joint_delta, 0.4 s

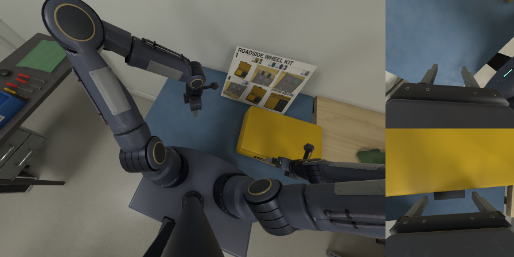R joints 34 17 -10 144 10 -5 -55, 267 -339 113, 26 0 -97, 0 -100 0, 110. L joints 20 31 43 122 -51 55 -2, 364 140 196, 0 0 -100, -87 -50 0, 60. Torso joints 576. Base. Head 21 67. Camera 27 20 786, 37 14 -92, 35 -94 0

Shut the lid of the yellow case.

R313424312509511579494499 L500501500500500500500500 B500500500
